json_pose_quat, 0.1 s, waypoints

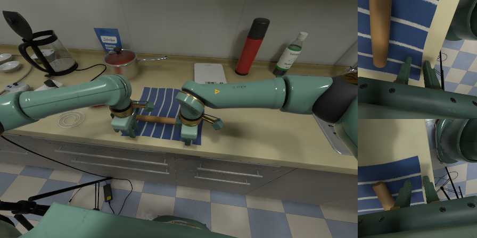R 411 18 17, -1 0 -100, -100 -3 1, 26. L 409 231 19, 0 -1 -100, -100 -2 0, 26. Camera 144 12 474, 61 10 -79, 16 -99 0
{"right": {"position": [0.411, 0.018, 0.017], "rotation": [0.001, 0.717, -0.697, -0.005], "gripper": 0.026}, "left": {"position": [0.409, 0.231, 0.019], "rotation": [0.002, 0.714, -0.700, 0.004], "gripper": 0.026}}

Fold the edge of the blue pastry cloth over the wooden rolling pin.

{"right": {"position": [0.413, 0.018, 0.010], "rotation": [0.002, 0.718, -0.696, -0.004]}, "left": {"position": [0.407, 0.231, 0.010], "rotation": [0.002, 0.718, -0.696, 0.004]}}
